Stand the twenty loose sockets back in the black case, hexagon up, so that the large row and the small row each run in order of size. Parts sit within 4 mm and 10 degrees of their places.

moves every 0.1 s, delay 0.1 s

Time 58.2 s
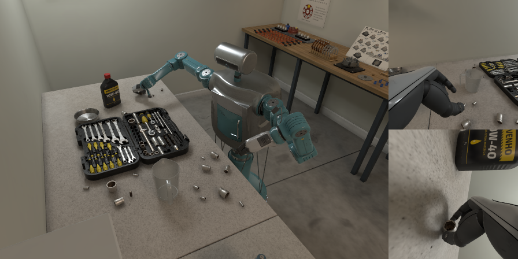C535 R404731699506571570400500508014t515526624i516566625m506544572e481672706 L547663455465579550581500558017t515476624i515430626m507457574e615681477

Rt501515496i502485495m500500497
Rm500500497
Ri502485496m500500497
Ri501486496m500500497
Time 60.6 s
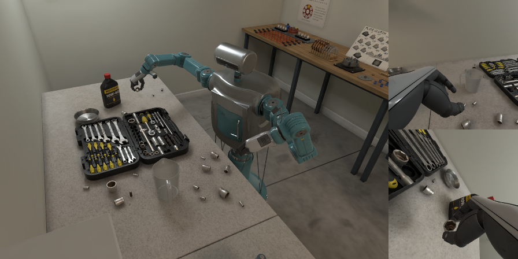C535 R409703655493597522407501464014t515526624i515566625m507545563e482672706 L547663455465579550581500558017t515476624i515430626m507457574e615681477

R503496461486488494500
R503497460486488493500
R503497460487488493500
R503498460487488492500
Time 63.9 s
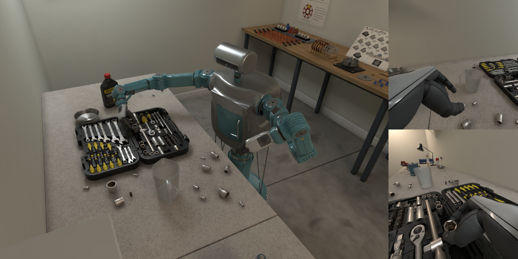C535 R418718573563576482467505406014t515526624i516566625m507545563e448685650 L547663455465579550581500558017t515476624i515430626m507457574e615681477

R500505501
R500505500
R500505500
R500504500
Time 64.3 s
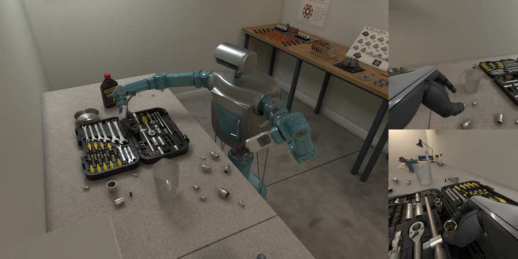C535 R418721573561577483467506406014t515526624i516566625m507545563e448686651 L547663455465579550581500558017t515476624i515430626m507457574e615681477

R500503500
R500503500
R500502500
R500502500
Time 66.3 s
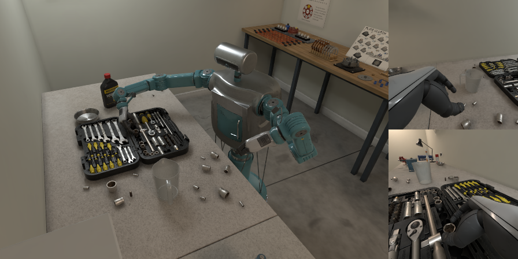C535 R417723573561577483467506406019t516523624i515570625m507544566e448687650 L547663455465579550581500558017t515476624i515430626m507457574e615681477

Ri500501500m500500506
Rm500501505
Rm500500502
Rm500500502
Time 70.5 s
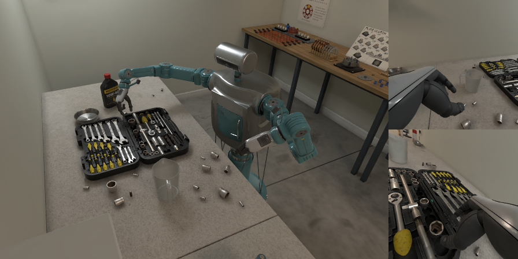C535 R400713607523597487442503419029t515516624i515577625m507544574e456678678 L547663455465579550581500558017t515476624i515430626m507457574e616681477

R483500537508508512500
R484500534507507510500
R487500527506506508500
R490500522505505507500
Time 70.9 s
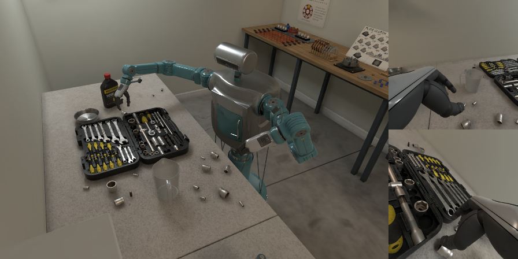C535 R392713621507600495433501426030t515516624i515577625m507544574e460677685 L547663455465579550581500558017t515476624i515430626m507457574e615681477

R492500516504504506500
R494500512504503504500
R497500507
hold
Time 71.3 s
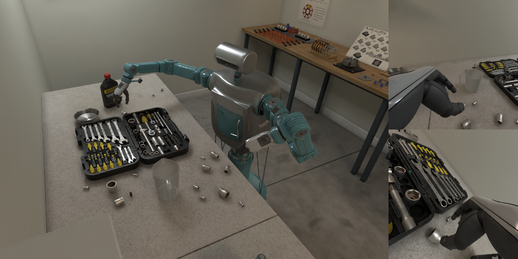C535 R389713627500600500430500428030t515516624i515577625m507544574e461676687 L547663455465579550581500558017t515476624i515430626m507457574e616681477

hold
hold
R499500503500502500500
R498501506500503501500
R499501505500503501500
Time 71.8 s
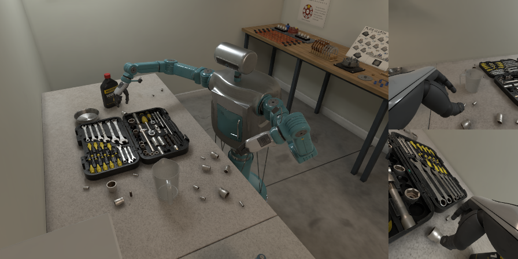C535 R389713628500600500429500430030t515516624i515577625m507544574e462676688 L547663455465579550581500558017t515476624i515430626m507457574e615681477

hold
hold
hold
R500500500
R500504500
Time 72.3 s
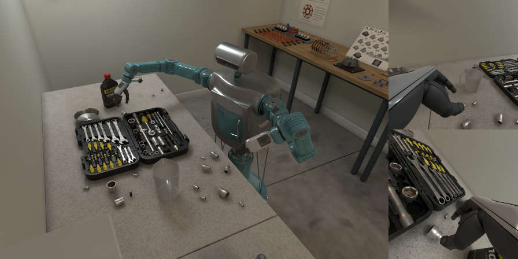C535 R389713629500600500428500431030t515516624i515577625m507544574e462676688 L547663455465579550581500558017t515476624i515430626m507457574e615681477

R500512499
R501521499500499499500
R501525499
R501525499
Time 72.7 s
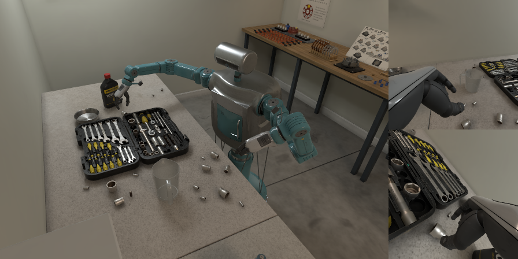C535 R389721628500600500428500430030t515516624i515577625m507544574e462678689 L547663455465579550581500558017t515476624i515430626m507457574e615681477

R501520499
R501516500
R500512500
R500509500
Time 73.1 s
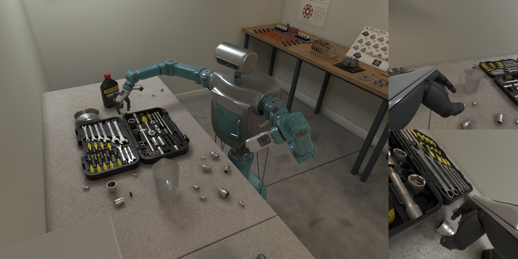C535 R390728628500600500428500430030t515516624i515577625m507544574e463679689 L547663455465579550581500558017t515476624i515430626m507457574e615681477

R500507500
R500505500
R500504500
R500503499
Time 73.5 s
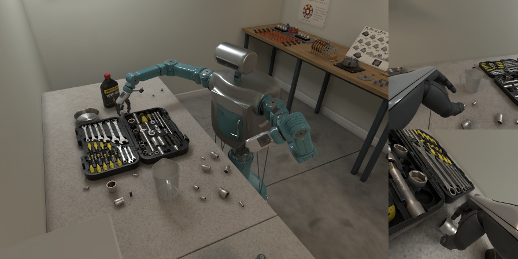C535 R390730628500600500428500430030t515516624i515577625m507544574e463679689 L547663455465579550581500558017t515476624i515430626m507457574e615681477

hold
hold
Rt500504500i500497500
Rt500506500i500495500
hold
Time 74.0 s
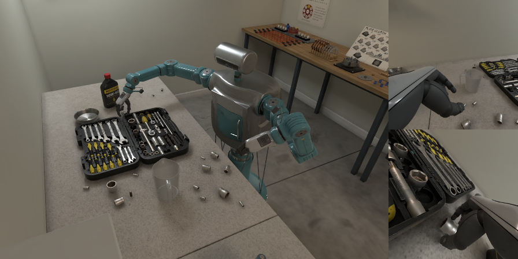C535 R390731628500600500428500430026t515519624i515575625m507544574e463679689 L547663455465579550581500558017t515476624i515430626m507457574e615681477

Rt500504500i500495500
Rt500504500i500495500
Ri500495500
Rt500504500i500495500
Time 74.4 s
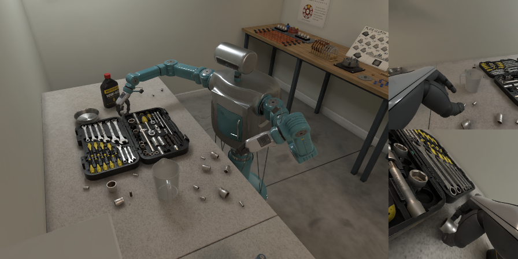C535 R390731628500600500428500430019t515523624i515569625m507544574e463679689 L547663455465579550581500558017t515476624i515430626m507457574e615681477

Rt500499500i500499500
Rt501507498i501492498m500499499
Rt501515496i502485495m500500497
Rt502521494i503480494
Rm500500497
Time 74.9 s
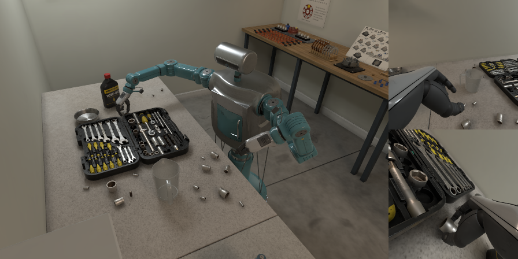C535 R390731628500600500428500430016t515524624i516567625m507544573e463679689 L547663455465579550581500558017t515476624i515430626m507457574e615681477

Rt501520495m500500497
Rm500500497
Rt502520495m500500497
Rm500500497
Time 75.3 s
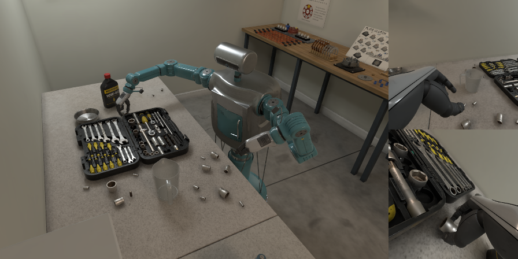C535 R390731628500600500428500430015t515525624i516567625m507544569e463679689 L547663455465579550581500558017t515476624i515430626m507457574e615681477

R500498501
R501494502m500500497
R502489503
R502484504500499500500m500500497
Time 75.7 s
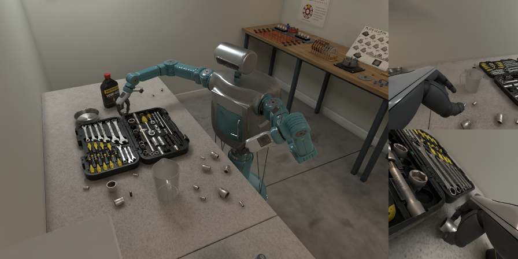C535 R390729628500600500428500430015t515525624i516567625m507544566e463679689 L547663455465579550581500558017t515476624i515430626m507457574e615681477

R504482511500498500500
R509483522500495500500
R514489532499493500500m500501499
R517497539499492500500
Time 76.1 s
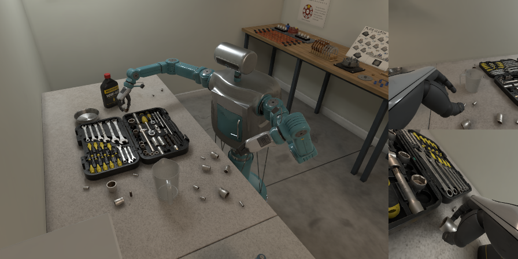C535 R392722635500600500432500427015t515525624i516567625m507544564e468676695 L547663455465579550581500558017t515476624i515430626m507457574e615681477

R516505539500492500500
R513509532500493500500e517498516
R510511523500495499500e512501510
R507511516500497499500
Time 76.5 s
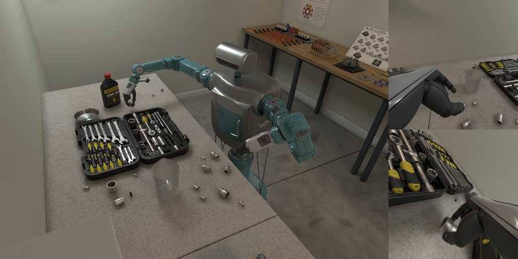C535 R399725650500600499440500420016t515525624i516567625m507545563e475675702 L547663455464579550581500558017t515476624i515430626m507457574e615681477

R505509512500498500500
R504508509500498500500
R502507506
R501506504
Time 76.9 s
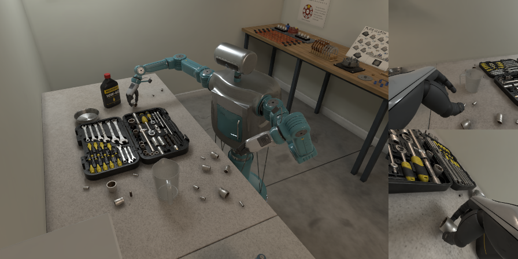C535 R401728654500600499443500418016t515525624i516567625m507545563e477674703 L547663455464579550581500558017t515476624i515430626m507457574e615681477

R501505503
R501503502500499500500
R501502501t503520494
hold
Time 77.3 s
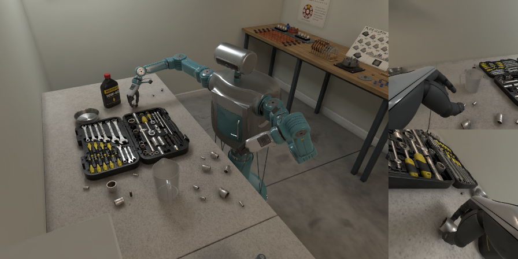C535 R401731656501600499443500418016t515525624i516567625m507545563e477675703 L547663455465579550581500558017t515476624i515430626m507457574e615681477

hold
Rt502515496i501486496
Rt500505499i500495499
Rt499499500i500501500
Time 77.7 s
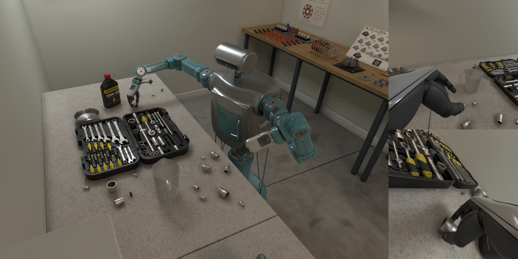C535 R401731656501600499443500418016t516525624i516567625m507545563e477674703 L547663455465579550581500558017t515476624i515430626m507457574e615681477

Rt500499500
Rt500498500i501502500
Rt500498500i500502500
Rt500494500i500506500m500500502
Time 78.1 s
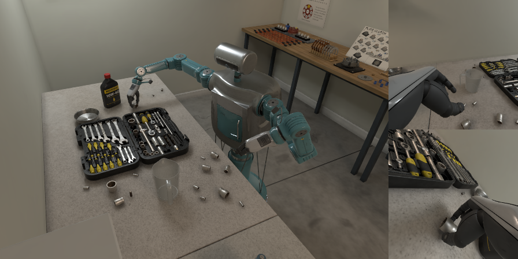C535 R401731656501600500443500418019t516523624i517570625m507545563e477674703 L547663455465579550581500558017t515476624i515430626m507457574e615681477

Rt499493500i499507500m500499505
Rt500494500i499506500m500498507
Rt500497500m500499508
hold
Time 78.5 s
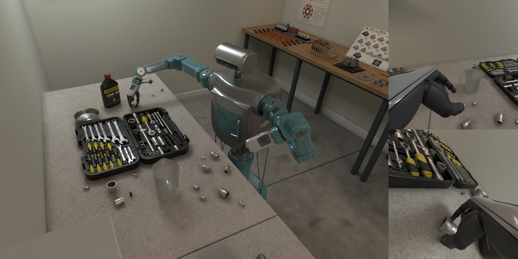C535 R401731656501600500443500418028t515516624i516576625m507543569e477675703 L547663455465579550581500558017t515476624i515430626m507457574e615681477

Rm499500504
hold
hold
R500491500
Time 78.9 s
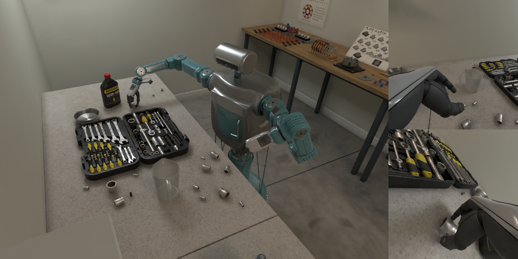C535 R401731656501600500443500418029t515516624i515577625m506543574e477675703 L547663455465579550581500558017t515476624i515430626m507457574e615681477

R501482500501500502500
R502475499503500505500
R503473499505500507500
R504479498508500510500
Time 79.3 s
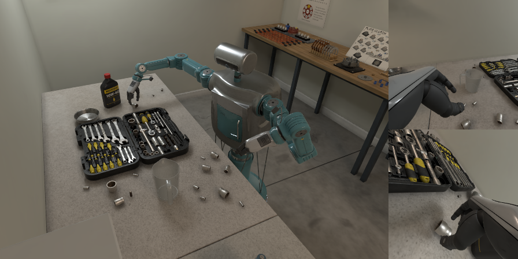C535 R401721655494600503444500417029t515516624i515577625m506543574e480673705 L547663455465579550581500558017t515476624i515430626m507457574e615681477

R504487497509500512500
R505493496510500513500
R504496497510500514500e512498507
R504497497510500514500e510501506
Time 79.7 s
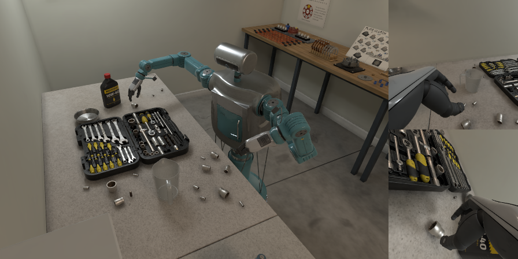C535 R402717655476595517443500418029t515516624i515577625m506543574e485671708 L547663455465579550581500558017t515476624i515430626m507457574e615681477

R505497497509500514500e511499506
R505497497510500514500
R504497497510500513500
R504497498509500513500
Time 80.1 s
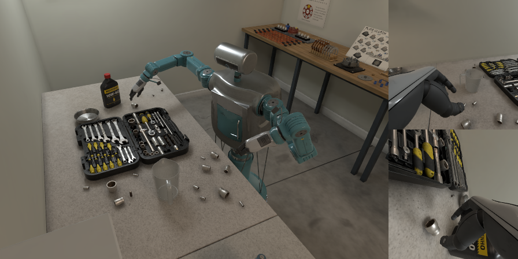C535 R404715654457585530443500418029t515516624i515577625m506543574e488671710 L547663455465579550581500558017t515476624i515430626m507457574e615681477

R504498498508500512500
R503498498507500510500
R502499499506500508500
R501499499505500506500
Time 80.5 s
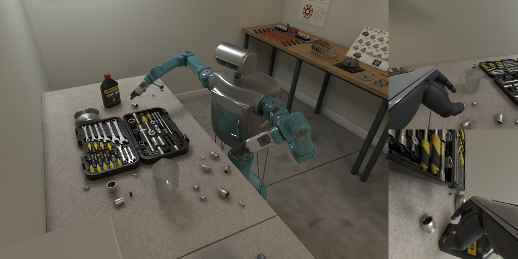C535 R405714653445574538444500417029t515516624i515577625m506543574e490670711 L547663455465579550581500558017t515476624i515430626m507457574e615681477

R501499499503500505500
hold
hold
hold
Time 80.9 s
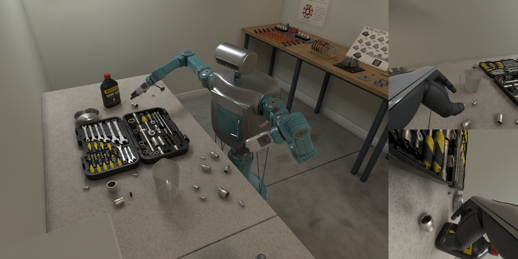C535 R405714653441571539444499417029t515516624i515577625m506543574e490670711 L547663455465579550581500558017t515476624i515430626m507457574e615681477

R500508500501500500500
R499517500
R498524500
R498526500
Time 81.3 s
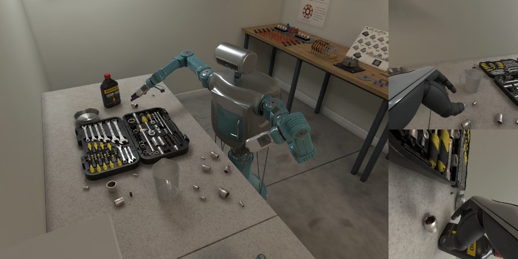C535 R404719653441571540444500417029t515516624i515577625m506543574e489671710 L547663455465579550581500558017t515476624i515430626m507457574e615681477

R499523499
R500519499
R500514500
R500511500
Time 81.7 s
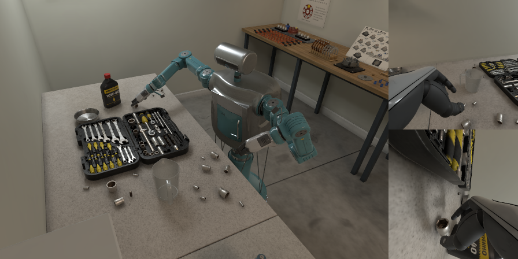C535 R404728653441571540444500417029t515516624i515577625m506543574e487672709 L547663455465579550581500558017t515476624i515430626m507457574e615681477

R500508500
R500506500
R500505500
R500504500
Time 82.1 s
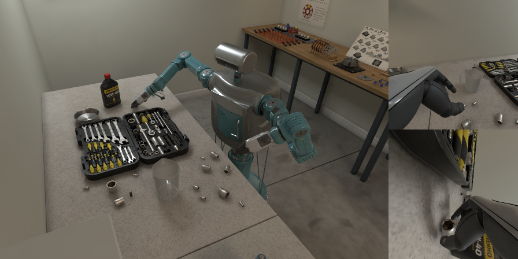C535 R404731653441571540444500417029t515516624i515577625m506543574e486672709 L547663455465579550581500558017t515476624i515430626m507457574e615681477

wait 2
Rt500503500i500497500
Rt500505500i500495500
hold
Rt500504500i500495500
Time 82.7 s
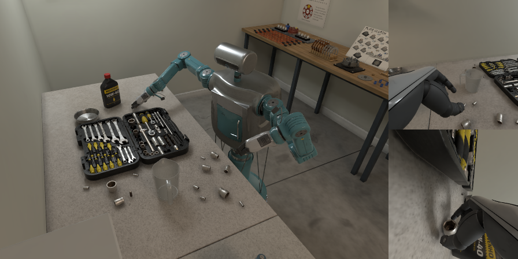C535 R404731653441571540444500417025t515519624i516574625m506543574e486672709 L547663455465579550581500558017t515476624i515430626m507457574e615681477

Rt500504500i500495500
Ri500495500
Rt500504500i500495500
Rt500504500i500495500
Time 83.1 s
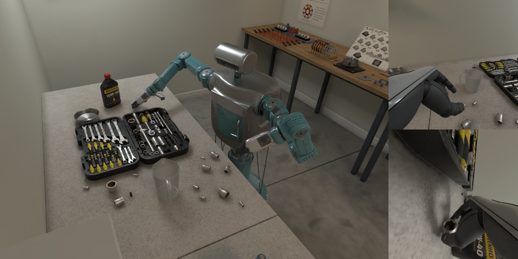C535 R404731653441571540444500417019t515522624i516569626m506543574e486672709 L547663455465579550581500558017t515476624i515430626m507457574e615681477

Rt500499500i500499500
Rt500507499i500492498
Rt501515496i502485495m501500497
Rt502522494i503480493
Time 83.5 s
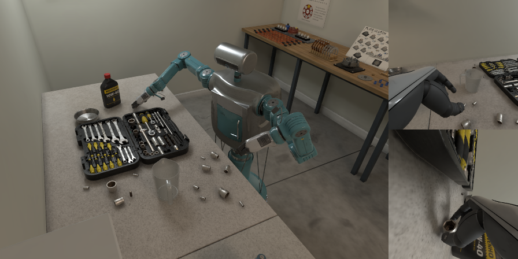C535 R404731653441571540444500417017t515523624i515567625m506543574e486672709 L547663455465579550581500558017t515476624i515430626m507457574e615681477

Rm500500497
Ri502480493m500500497
Ri502480494m500500497
Rm500500497
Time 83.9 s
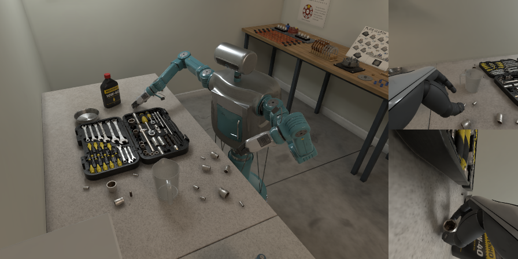C535 R404731653442571540444500417015t516525624i516566625m506543570e486672709 L547663455465579550581500558017t515476624i515430626m507457574e615681477

hold
Rm500500497
R500498500
R500494500
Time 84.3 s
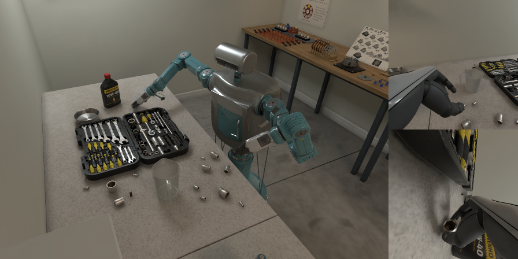C535 R404731653442571540444500417015t516525624i516566625m506543566e486672709 L547663455465579550581500558017t515476624i515430626m507457574e615681477

R500488500m500501498
R501482500e505500503
R501474499500500499500e505500502
R500465498m500501498
